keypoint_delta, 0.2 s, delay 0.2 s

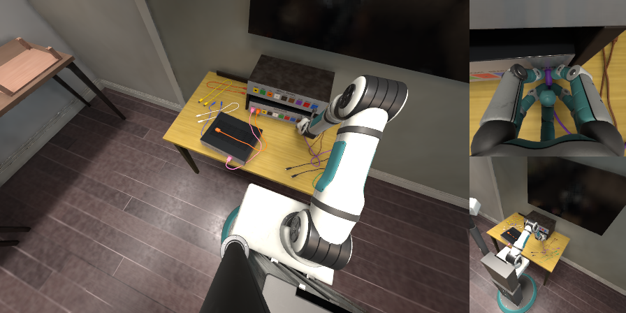R 444 823 604, 28 71 65, 31 57 -76, 22, tips 0 -22 147, 21 -7 147, 4 13 144, 12 -17 93, -9 2 142. Base. Camera 1637, 0 91 42, 100 0 0

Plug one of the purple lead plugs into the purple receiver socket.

R502497507504506492495489516t500501500i499500500m493482489r500500501l514499492 B500500500
